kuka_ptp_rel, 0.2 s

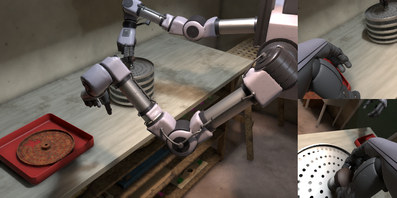R joints 73 1 35 40 -110 -86, 662 -177 206, 0 0 -100, -16 99 0, 34, tips 15 20 124, 23 70 125, 5 69 125, -12 43 56, -28 40 51. L joints 40 16 97 51 -106 -9, 583 242 210, -15 -25 -96, -81 58 -2, 49, tips 15 -15 124, 23 -79 125, 5 -78 125, -11 -40 66, -27 -37 59. Torso joints 459. Base. Camera 79 1136 866, 30 -80 -52, -94 -35 -1

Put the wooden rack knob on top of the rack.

R: PTP_REL {A1 -0.03, A2 -0.03, A3 -0.48, A4 -0.11, A5 0.08, A6 -0.71}
R: GRIP(19.5)
L: PTP_REL {A1 -0.07, A2 0.03, A3 0.10, A4 0.04, A5 -0.02, A6 0.05}
L: GRIP(49.3)
